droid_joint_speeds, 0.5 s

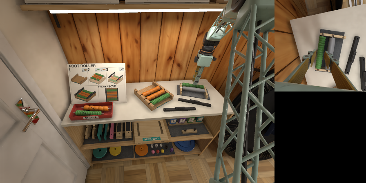R joints 24 46 81 0 53 -95, 852 -365 84, 0 0 -100, -94 33 0, 40. Torso joints 6. Base. Head -5 40. Camera 65 203 665, 76 -7 -64, -9 -100 0

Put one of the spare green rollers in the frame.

[-0.01, 0.03, 0.02, 0.00, -0.06, 0.03, 0.77, 0.000, 0.000, 0.000, 0.000, 0.00, 0.00]
